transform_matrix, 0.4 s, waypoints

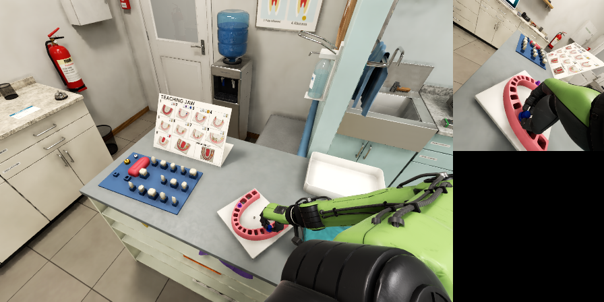R 289 -432 63, 3 -6 -100, 99 15 2, 14, tips 15 32 124, 24 61 126, 6 61 125, -10 40 66. Base. Head -42 42. Camera 112 -57 782, 55 -50 -67, -67 -74 0
matrix: -0.147 0.989 0.028 0.289 0.987 0.148 -0.058 -0.432 -0.061 0.019 -0.998 0.063; gripper: 0.014; thumb: 0.015 0.032 0.124; index: 0.024 0.061 0.126; middle: 0.006 0.061 0.125; ring: -0.010 0.040 0.066
base: 0.000 0.000 0.000
head: -0.732 0.732

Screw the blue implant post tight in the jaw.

matrix: 0.415 0.910 0.005 0.289 0.910 -0.415 0.002 -0.432 0.004 0.003 -1.000 0.062; gripper: 0.000; thumb: 0.015 0.037 0.122; index: 0.024 0.056 0.125; middle: 0.006 0.057 0.124; ring: -0.010 0.040 0.065
